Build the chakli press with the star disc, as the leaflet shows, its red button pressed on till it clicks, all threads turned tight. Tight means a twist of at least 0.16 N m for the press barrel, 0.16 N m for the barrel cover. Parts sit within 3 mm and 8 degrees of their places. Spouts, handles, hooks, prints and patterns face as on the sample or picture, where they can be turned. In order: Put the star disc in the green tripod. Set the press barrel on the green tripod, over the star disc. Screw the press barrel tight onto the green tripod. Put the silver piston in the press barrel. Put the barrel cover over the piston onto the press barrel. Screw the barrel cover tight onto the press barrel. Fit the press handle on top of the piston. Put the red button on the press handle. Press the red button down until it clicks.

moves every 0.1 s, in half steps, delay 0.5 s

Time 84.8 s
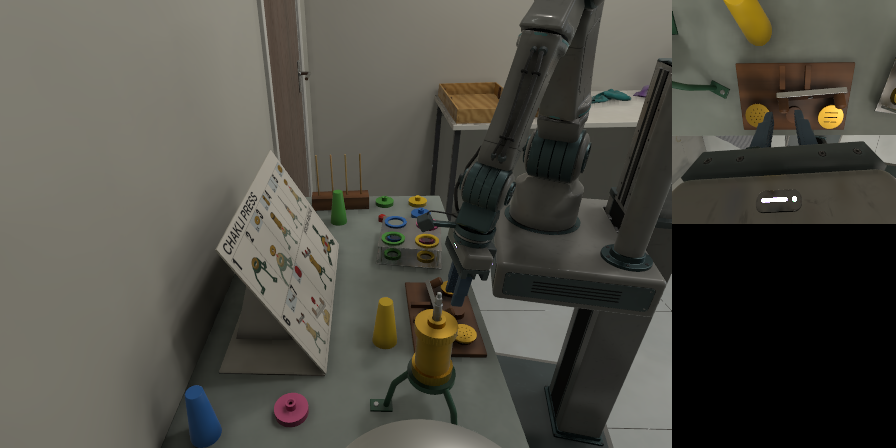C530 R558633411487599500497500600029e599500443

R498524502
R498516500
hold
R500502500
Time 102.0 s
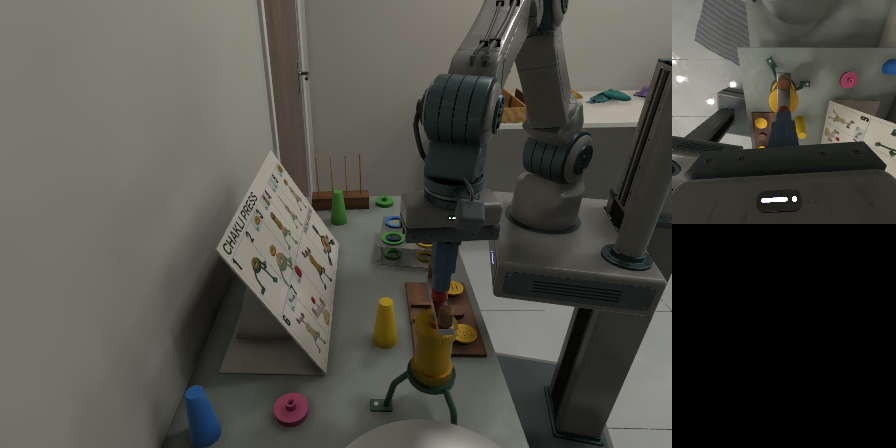C530 R538588365499600499400499496000e581509439

R500490502500500500530
hold
R500496500500500500500
hold
R500508500
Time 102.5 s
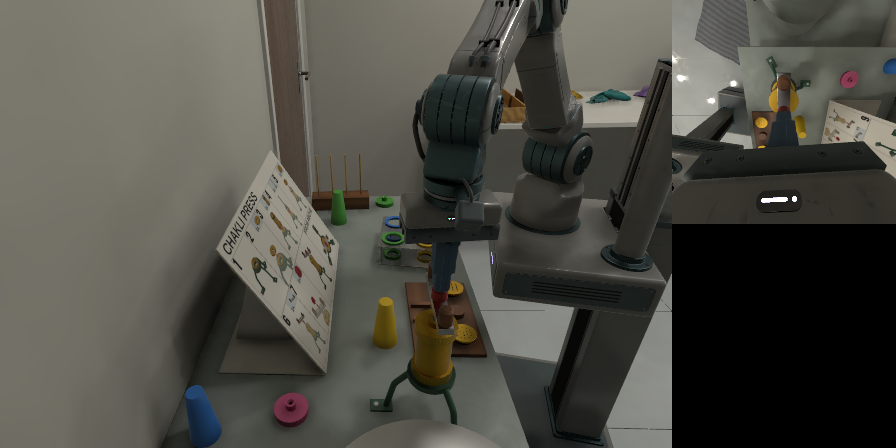C530 R538588365500600500400500496000e581509439

R502520502
R500524500
R500520500
R500514500
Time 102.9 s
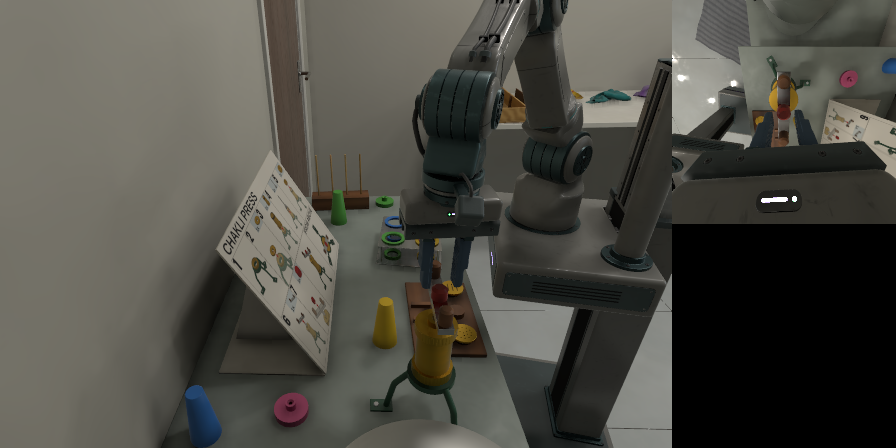C530 R538587365500600500400500496030e581509440

hold
hold
R500500500500500500470
hold
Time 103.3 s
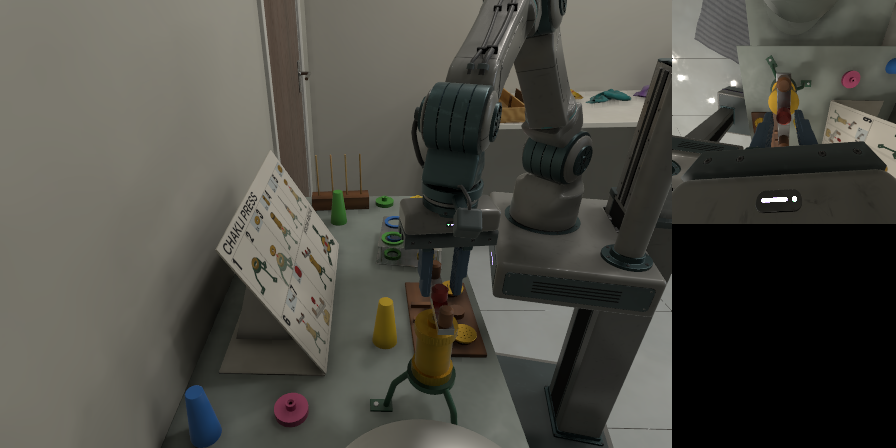C530 R538591365500600500400500496030e580509439

hold
hold
hold
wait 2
R500496502
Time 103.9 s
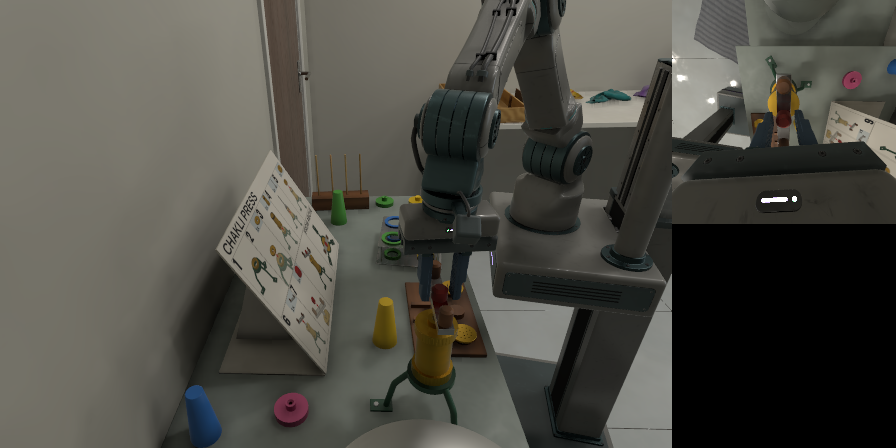C530 R538592365500600500400500496030e580510439

R500492502
hold
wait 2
R500500500
R500504500500500500513
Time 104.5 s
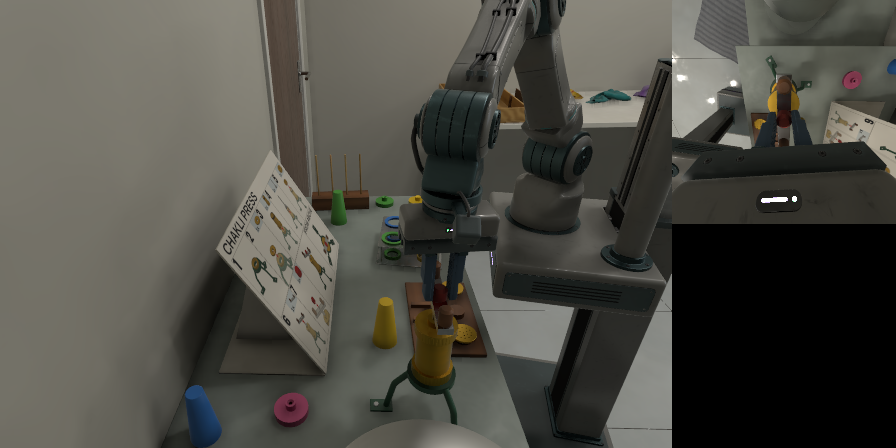C530 R538592365500600500400500496021e580510439

hold
hold
hold
R500498502
R500478502
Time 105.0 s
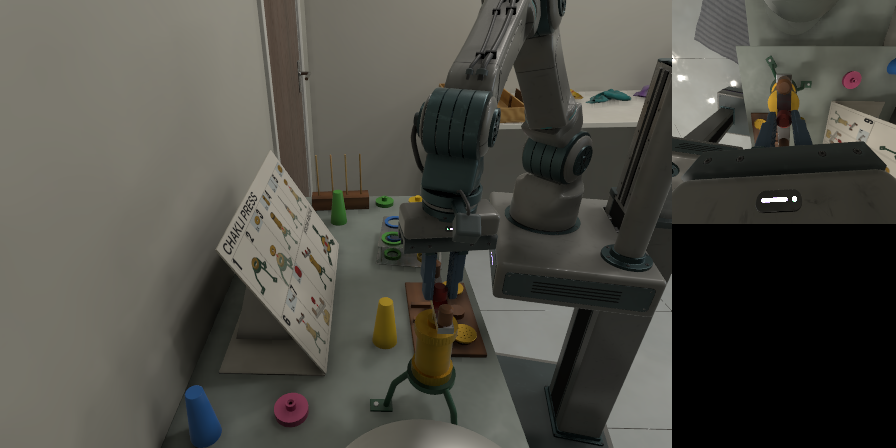C530 R538592365500600500400500496021e580510439

R500452500500500500536
R500430500
R502420500
R500422500
R500436500
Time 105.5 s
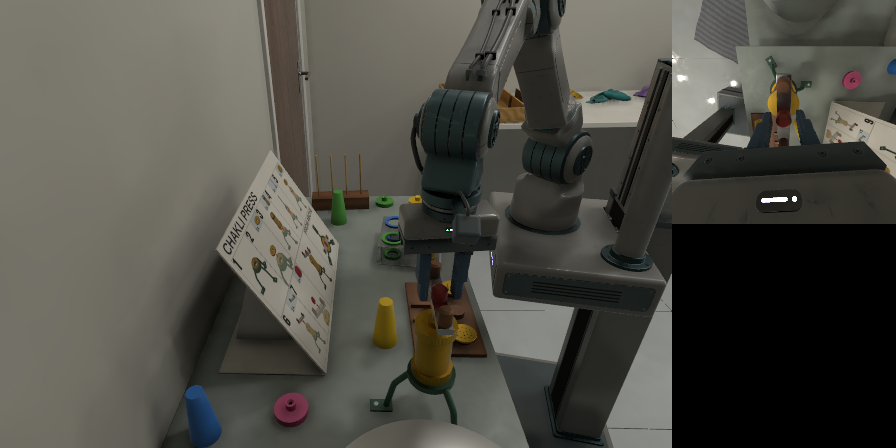C530 R538592365500600500400500496034e580510439

R500464500
hold
hold
hold
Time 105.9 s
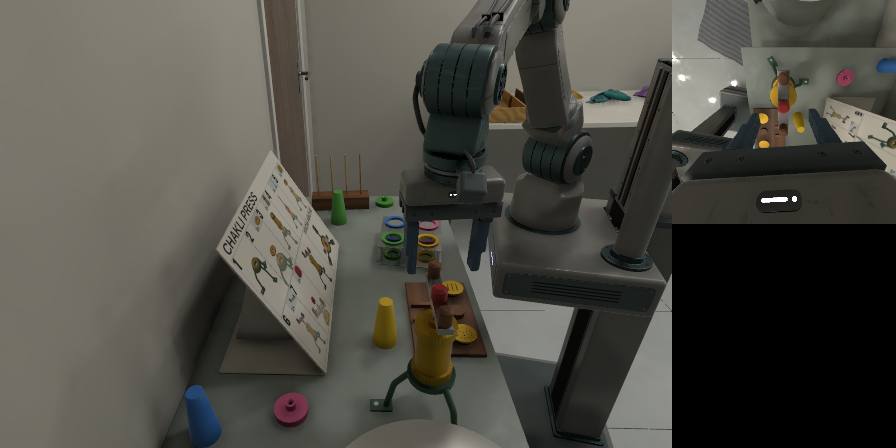C530 R538578365500600500400500496070e582508440

hold
hold
hold
hold
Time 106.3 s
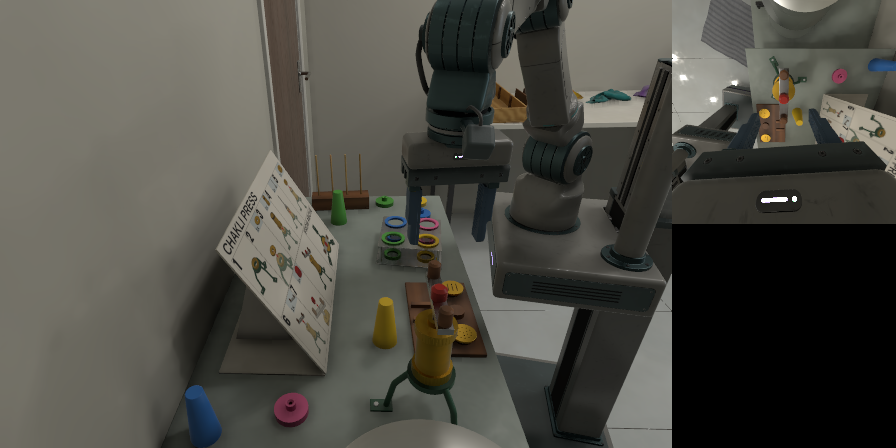C530 R538570365500600500400500496070e583507441

hold
hold
hold
hold
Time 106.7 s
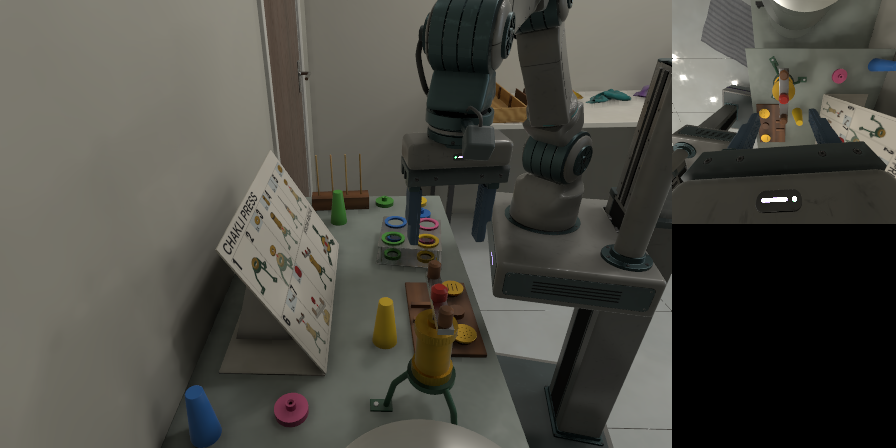C530 R538570365500600500400500496070e583507441

hold
hold
hold
hold
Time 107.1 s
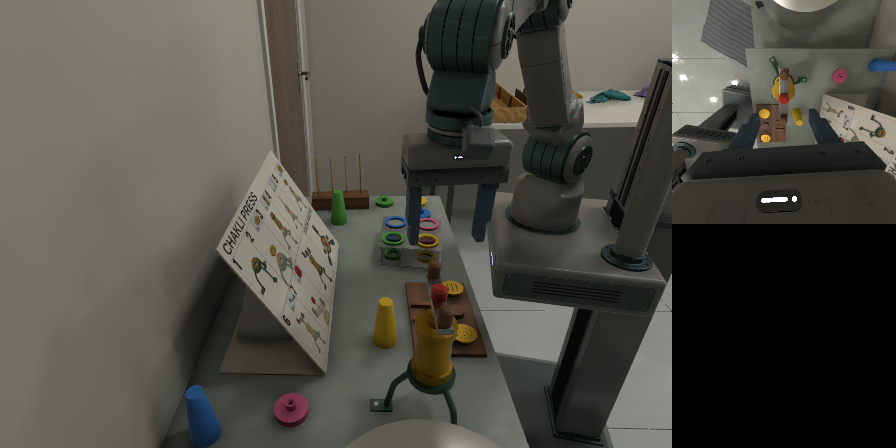C530 R538570365500600500400500496070e583507441

done
